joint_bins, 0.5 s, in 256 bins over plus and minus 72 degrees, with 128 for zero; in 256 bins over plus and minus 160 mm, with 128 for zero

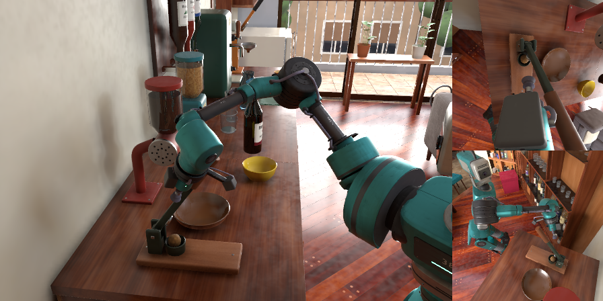R joints 20 132 -10 96 -78 73 -149, 364 -488 1110, 10 -48 -87, -45 -80 39, 40. Torso joints 434. Camera 715 171 1603, -54 -71 -45, -80 60 -1

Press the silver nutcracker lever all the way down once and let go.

123 126 138 93 153 165 111 255 127
